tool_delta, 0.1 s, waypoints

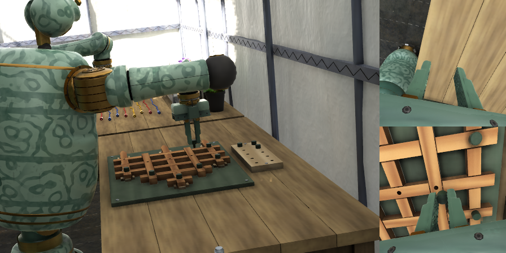R -33 448 1748, 1 100 1, 97 -1 24, 15. L -344 358 2120, 0 100 0, 97 0 23, 37. Base. Camera 515, -2 23 97, 99 10 0

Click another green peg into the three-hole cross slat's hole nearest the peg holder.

R500487510501500499485 L499500500500501500500 B500500500
